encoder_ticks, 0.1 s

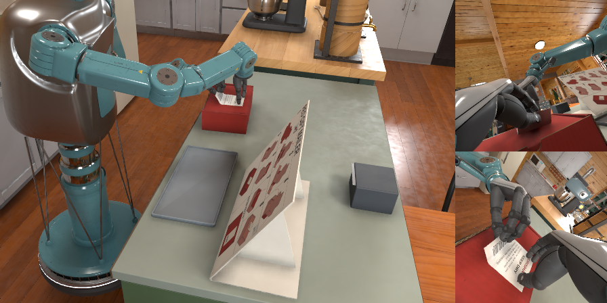R joints 81 3 -62 53 83 -69 -42, 593 51 93, 2 2 -100, 14 99 2, 35, tips 15 22 124, 21 71 125, 4 72 125. L joints 10 15 -15 114 73 -24 -30, 513 61 109, 49 -73 -48, -60 12 -79, 2, tips 15 -38 125, 21 -55 125, 5 -55 125. Torso joints 261. Base. Camera 524 -1263 739, 2 83 -56, 100 0 4
2971,2081,1341,2653,2992,1267,1570,35,15,22,124,21,71,125,4,72,125,2159,2224,1881,3347,2875,1771,1705,2,15,-38,125,21,-55,125,5,-55,125,261,0,0,2048

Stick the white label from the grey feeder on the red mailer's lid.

2964,2083,1342,2653,2992,1272,1566,35,15,22,124,21,71,125,4,72,125,2166,2225,1880,3346,2881,1774,1699,19,16,-27,123,21,-67,125,5,-66,125,261,0,0,2048
